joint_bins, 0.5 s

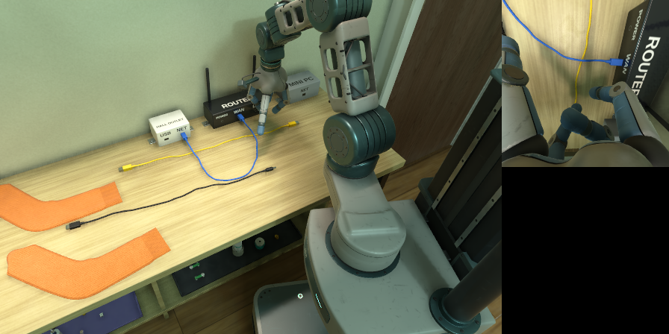R joints 93 -23 24 109 4 43 37, 166 -543 842, -3 -8 -100, -35 -93 9, 84, tips 0 -126 136, 22 0 157, 0 -23 98, -22 0 157. Torso joints 536. Base. Camera 371 372 1551, -12 -68 -73, -99 14 2

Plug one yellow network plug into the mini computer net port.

135 149 136 120 121 138 219 133 128 128 128 128 128 128 128 128 128 128 128 128 127 128 128 128
